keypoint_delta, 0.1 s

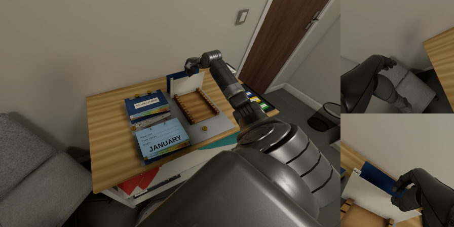R 112 481 712, -10 97 22, -39 -24 89, 8, tips 15 35 124, 23 58 125, 6 58 125, -10 40 66, -21 39 59. L -465 221 234, 0 100 0, 62 0 -79, 96, tips 15 12 123, 21 -106 124, 4 -106 125, -13 -107 122, -28 -104 102. Base. Head -38 50. Camera 662, 0 77 64, 100 0 0

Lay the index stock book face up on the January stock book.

R500514499499498505502501497t499499500i500500500r500500500l500500500 L500500500 B500500500
